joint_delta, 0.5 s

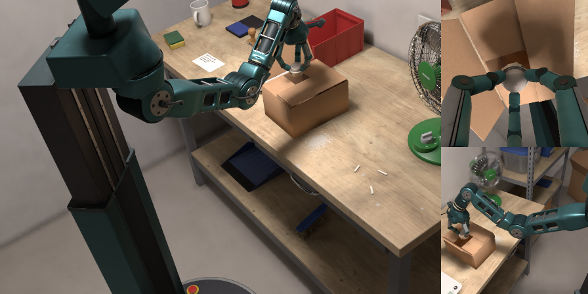R joints -60 54 76 16 -93 161, 349 517 179, 0 -1 -100, -10 -100 1, 34, tips 0 -23 152, 23 13 153, -23 13 152. Torso joints 685. Camera 593 -963 1145, -27 72 -64, 96 21 -17

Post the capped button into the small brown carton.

R494508480499514497485t500510496i484491492m515491493
